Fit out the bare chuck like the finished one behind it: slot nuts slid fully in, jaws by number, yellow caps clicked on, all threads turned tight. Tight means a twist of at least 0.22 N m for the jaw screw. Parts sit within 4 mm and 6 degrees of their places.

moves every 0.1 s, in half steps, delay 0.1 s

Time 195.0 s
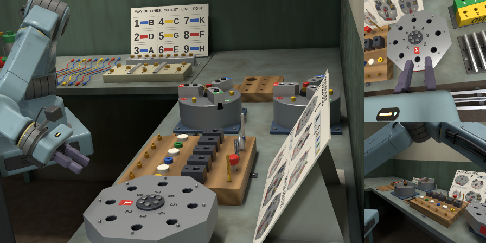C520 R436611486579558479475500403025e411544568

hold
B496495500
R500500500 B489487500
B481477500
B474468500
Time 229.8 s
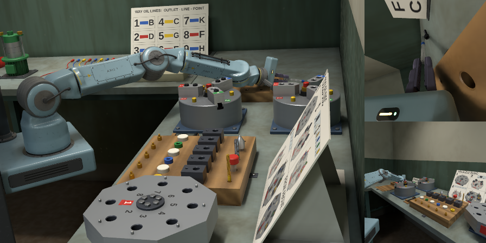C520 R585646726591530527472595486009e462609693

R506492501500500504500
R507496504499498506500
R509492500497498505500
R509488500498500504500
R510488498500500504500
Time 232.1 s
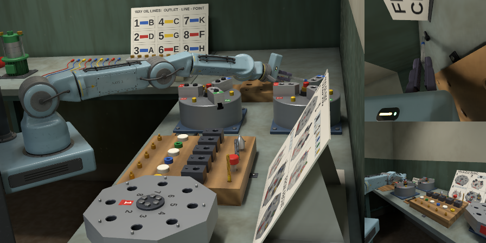C520 R588645726589537527466593485009e468615682

R500502500
hold
R500502500
R499500502499500502500
R497500501
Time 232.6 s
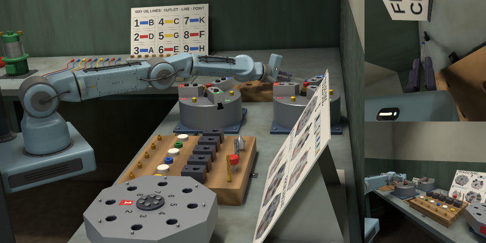C520 R588646726589536527467593485009e468616682

R496498500500500504500
R493496501499500506500
R491494500496500507500
R491494500496500507500
R491494500498500508500
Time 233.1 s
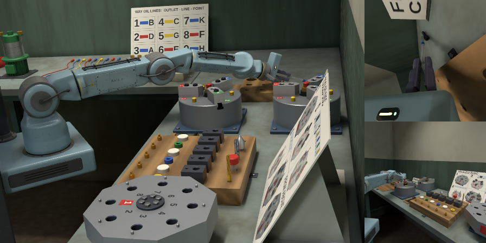C520 R586644727587542526462591483009e467610682

R493496501499500506500
R492494503497500505500
R490494502499500506500
R491494500499500506500
R494494499497500505500
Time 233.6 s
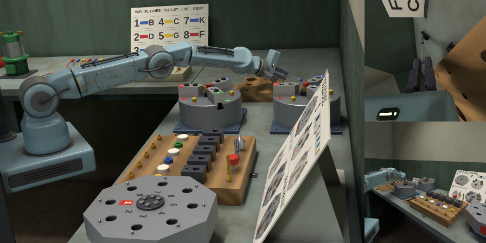C520 R584643727585546526457588482009e467605682

R495496502498500504500
hold
hold
hold
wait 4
R503500499499500502500
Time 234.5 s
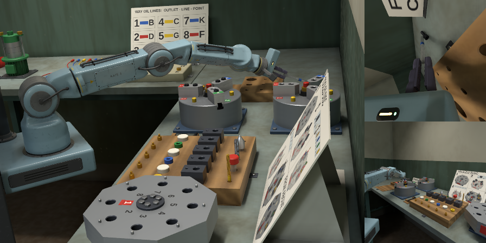C520 R583642727584548525455587481009e467603682

R504500500
R505502498
R505502498500498500500
hold
R504502497
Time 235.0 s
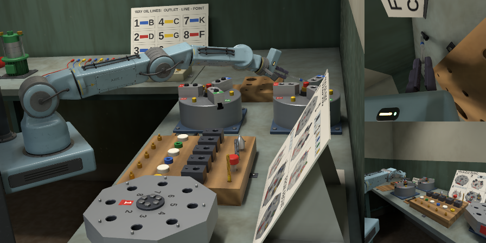C520 R585643727583549526455587480009e468608682

R499498497501500503500
R496498500500500504500
R490494502497500505500
R487494503496500507500
R487492500498500508500
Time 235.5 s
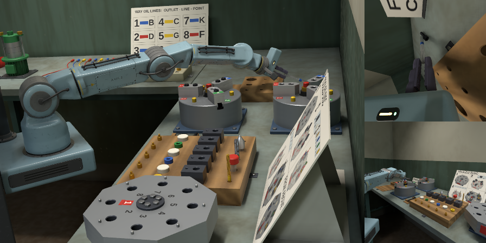C520 R583642727581553525451585479009e467605681

R487492500498500508500
R487494500498500508500
R486492502497500510500
R487494503496498509500
R487494503496498507500
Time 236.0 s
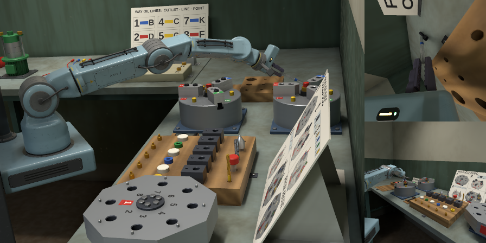C520 R579640727576560524444580477009e467600681

R487492500498500508500
R487492500497500510500
R487494503498500508500
R487496503498500508500
R489494499
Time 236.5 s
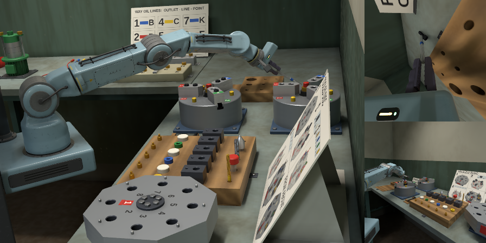C520 R576638728572565523439576476009e466596680

R494496499498500504500
hold
R499500502
R500498500500500500500
hold
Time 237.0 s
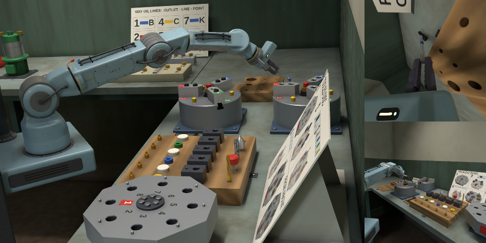C520 R575638728570568522437574475009e466595681

hold
hold
hold
R502494501
R503490504
R499492511500496500500
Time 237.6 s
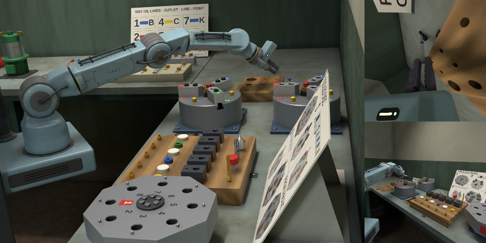C520 R575637728570568522437574475009e466596681

R496496518500494500500
R495502520499494502500
R496508518
R497512510500498500500
R498512504
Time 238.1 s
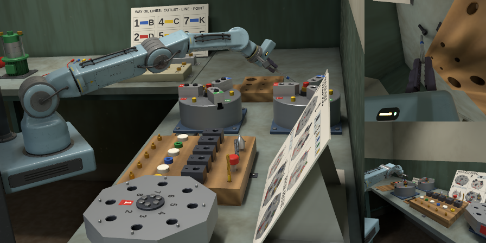C520 R574637732568569524437573472009e466600683

R500512500
R500510500
R499504497
R500500496
R499498493
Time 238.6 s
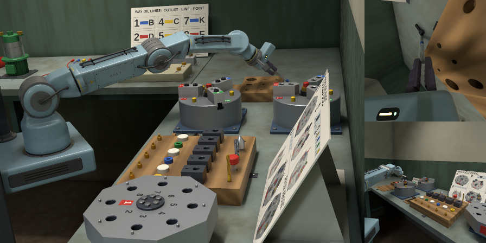C520 R574640732568568525438573472009e466599683

R498498490499500502500
R497496487498500504500
R498498486
R497498483500502504500
R499496479500502504500
